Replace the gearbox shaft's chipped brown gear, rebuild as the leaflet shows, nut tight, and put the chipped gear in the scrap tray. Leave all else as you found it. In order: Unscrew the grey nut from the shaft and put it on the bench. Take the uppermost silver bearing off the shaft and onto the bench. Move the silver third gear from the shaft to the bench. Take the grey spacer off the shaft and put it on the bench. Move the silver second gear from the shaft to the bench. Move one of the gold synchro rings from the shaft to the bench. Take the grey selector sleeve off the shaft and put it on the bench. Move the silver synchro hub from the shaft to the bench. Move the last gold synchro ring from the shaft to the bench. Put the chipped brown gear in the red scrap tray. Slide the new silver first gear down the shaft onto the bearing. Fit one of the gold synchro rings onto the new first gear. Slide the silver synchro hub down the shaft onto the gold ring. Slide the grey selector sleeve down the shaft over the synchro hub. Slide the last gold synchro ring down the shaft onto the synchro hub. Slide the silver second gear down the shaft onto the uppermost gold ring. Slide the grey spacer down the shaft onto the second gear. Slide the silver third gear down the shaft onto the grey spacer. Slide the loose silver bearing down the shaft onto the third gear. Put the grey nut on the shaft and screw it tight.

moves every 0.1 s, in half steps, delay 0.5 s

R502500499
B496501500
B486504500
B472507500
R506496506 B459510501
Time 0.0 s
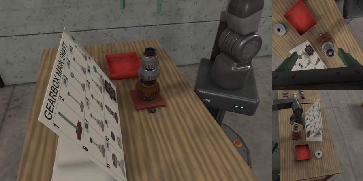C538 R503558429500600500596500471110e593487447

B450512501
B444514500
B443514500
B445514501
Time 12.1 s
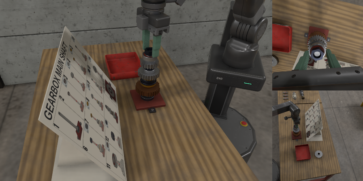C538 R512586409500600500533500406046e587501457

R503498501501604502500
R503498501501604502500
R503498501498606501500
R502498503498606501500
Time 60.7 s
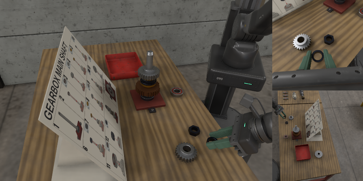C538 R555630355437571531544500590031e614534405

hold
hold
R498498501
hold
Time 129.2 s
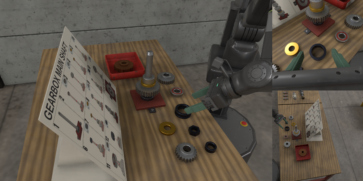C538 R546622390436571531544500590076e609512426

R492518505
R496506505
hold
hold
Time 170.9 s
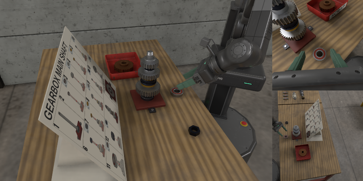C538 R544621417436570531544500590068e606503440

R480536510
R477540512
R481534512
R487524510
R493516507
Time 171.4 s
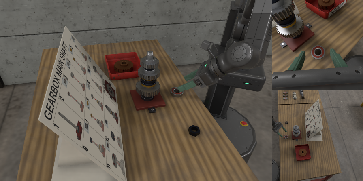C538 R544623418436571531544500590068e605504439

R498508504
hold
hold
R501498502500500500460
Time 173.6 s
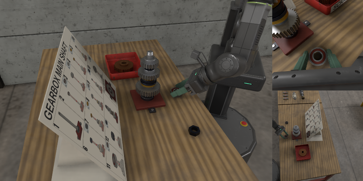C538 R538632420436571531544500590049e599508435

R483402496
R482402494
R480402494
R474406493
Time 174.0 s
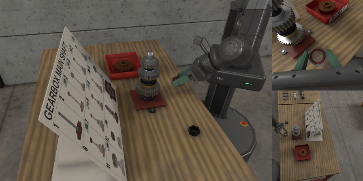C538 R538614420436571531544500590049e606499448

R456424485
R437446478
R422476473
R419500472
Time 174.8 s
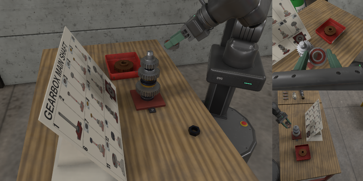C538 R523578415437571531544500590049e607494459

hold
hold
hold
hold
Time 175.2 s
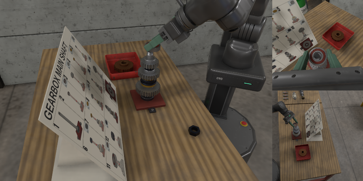C538 R509580411437571531544500590049e601498454

R504498502
hold
hold
R503498501
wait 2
R504508502
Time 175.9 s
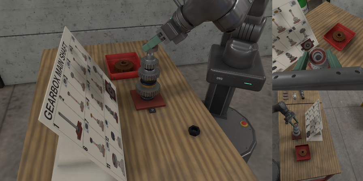C538 R509580411436571531544500590049e601498454

R504520502
R501526502
R501526502
R501522502
R503516501500500500519
R503508501
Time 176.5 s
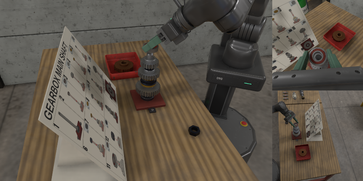C538 R510582411436571531544500590049e600498453

hold
hold
hold
hold
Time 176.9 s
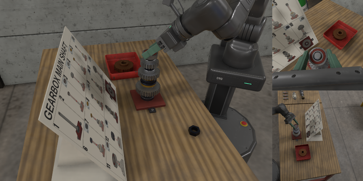C538 R509587410436571531544500590049e599500451

R527492490
R552488477499500498500
R566498462496500493500
R566516452492500484482
R559536447489500474500
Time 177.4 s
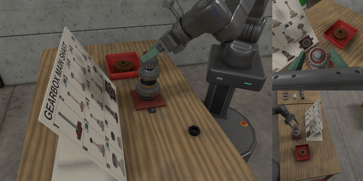C538 R509588410436571531544500590068e599500451

R550548448485500469500
R544552449484500467500
R541552449484500467500
R543552448483500466500
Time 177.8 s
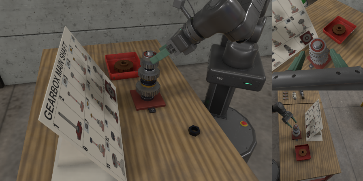C538 R520588404439574530544500590068e604499449

R544550449483500466500
R544548449484500467500
R543550448483500468500
R544550449482500467500
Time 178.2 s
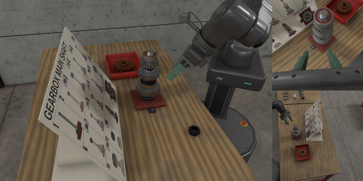C538 R531599392458588521544500590050e603503443

R540546454485500469500
R528542466490500480500
R517536478495500492500
R510520489498500497500
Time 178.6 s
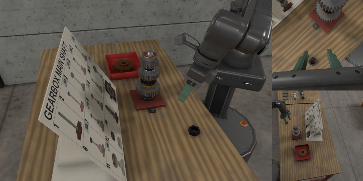C538 R540610380481598510544500590050e599507437

hold
hold
hold
hold
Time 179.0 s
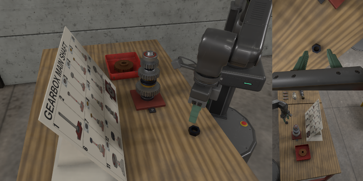C538 R547620370499600500544500590050e596512431

hold
hold
R499498503
hold
hold
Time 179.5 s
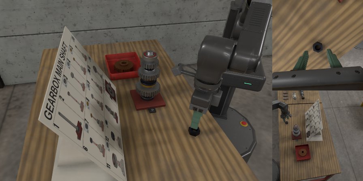C538 R548622369500600500544500590050e596513430

hold
R503520501
R503542501
R501548502500498500500
R501542502
R501530502
R501520502
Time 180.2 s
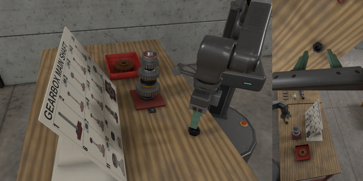C538 R547623370500600500544500590050e596513430

R501508502
hold
hold
R501498502500500500460
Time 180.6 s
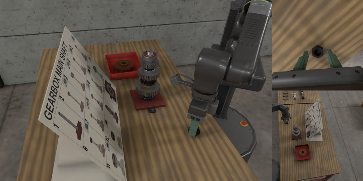C538 R548633370500600500543500590050e594517426

R501498502500500500460
R501498502500500500460
hold
R501500502498500501460
R501500502498500501469
hold
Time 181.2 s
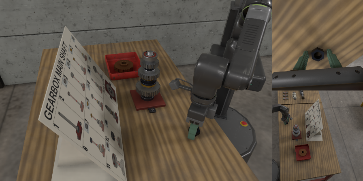C538 R548635370500600500543500590050e594518425

hold
hold
hold
R501470502
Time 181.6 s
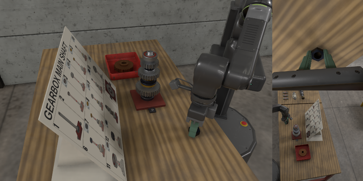C538 R548635370500600500543500590031e594518426

R498438504
R490412514
R479406527
R466406540
R455414549
R453418553
R453418553
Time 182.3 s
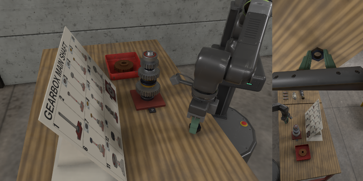C538 R547626370500600500543501590031e595513431

R453418553
R451420554
R449424558
R445434563
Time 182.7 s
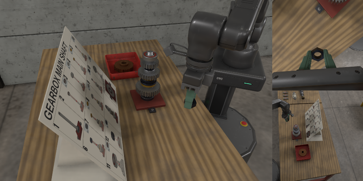C538 R539606379500600499543501590031e595505442

R439458569
R437482570
R447498559
R463502542
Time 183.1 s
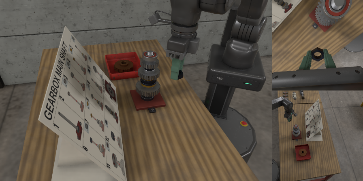C538 R528589391500600499543501590031e594501451

R483502522
hold
hold
hold
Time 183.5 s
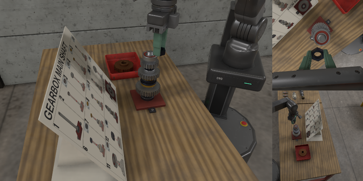C538 R514581406500600499543501590031e589501457

hold
hold
hold
hold
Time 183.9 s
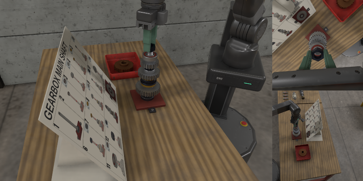C538 R511582410500600500543500590031e588501457

hold
R506504501
R506510501
R504512500
R503512501
hold
R503502501500508500500
R503502501500546500500
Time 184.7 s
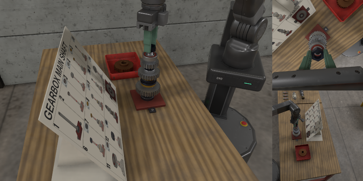C538 R511583410500600500543500590031e588501457

R503502501500588500500
R503502501500606500500
R503502501500610500500
R502502499500612500500
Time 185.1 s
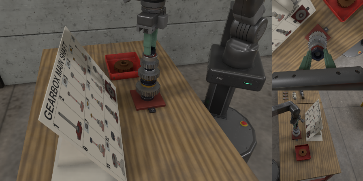C538 R511585410500600500545500589031e587501457

R502502499500612500500
R502502499500610500500
R502502499500610500500
R502502499500612500500
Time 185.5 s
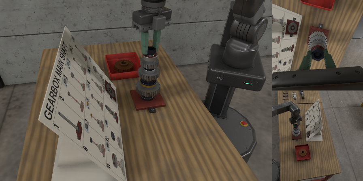C538 R511585410500600500593500536031e587501457

R500502500500612500500
R500502500500612500500
R500502500500612500500
R500502500498610501500
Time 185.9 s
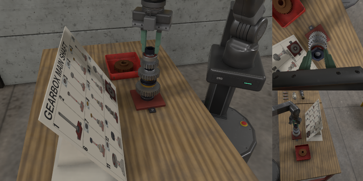C538 R511585410500600500589500455031e587501457

R500502500498610501500
R498502501500612500500
R498502501500612500500
R499502503498612501500
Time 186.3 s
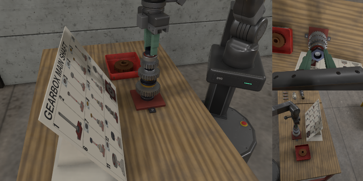C538 R512585410500600500525500403031e587501457

R499502503500612500500
R499502503500610500500
R499502503500610500500
R500502504500612500500
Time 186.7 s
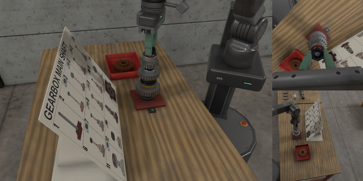C538 R512585409500600500445500416031e587502457

R500502504500604500515
R502502503500566500500
hold
R502502503
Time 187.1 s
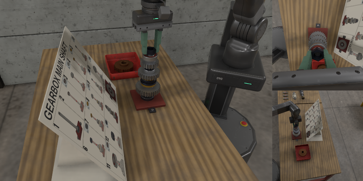C538 R511585409500600500401500484031e587502456

hold
hold
hold
hold
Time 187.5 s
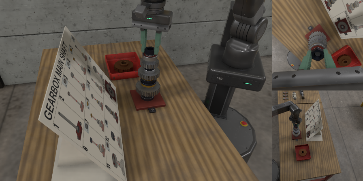C538 R511585409500600500406500533041e587502457

R503496501500456500500
R503496501500412500500
R504496502500396500500
R502496503500394500500
R501498502498394501500
R503498501498394501500
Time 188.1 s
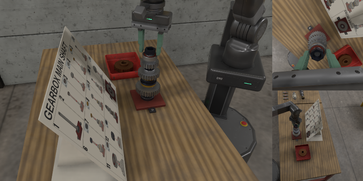C538 R511586410500600500404500529046e587502457

R504498502500394500500
R503498501501394502500
R503498501501396502500
R503498501500396500500
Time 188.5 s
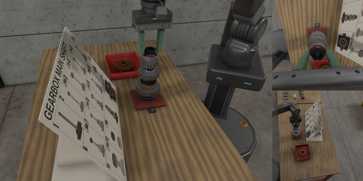C538 R511585410500600500412500453046e587502457

R501498502500394500500
R502498503500394500500
R504498502500394500500
R503498501500394500500
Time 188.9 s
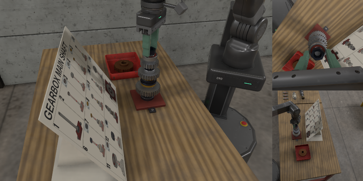C538 R511585409500600500473500404046e587501457

R503498501500394500500
R503498501501396502500
R503498501501396502500
R504498502500394500500
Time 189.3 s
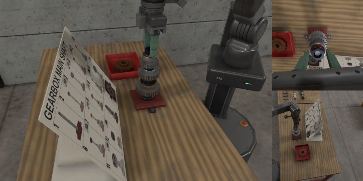C538 R511585410500600500551500414046e587501457

R502498503500394500500
R501498502500394500500
R503498501500394500500
R503498501500396500500
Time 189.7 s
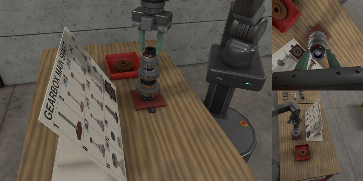C538 R511585409500600500597500477046e587501457

R503498501500396500500
R503498501500394500500
R504498502498394501500
R502498503498402501500
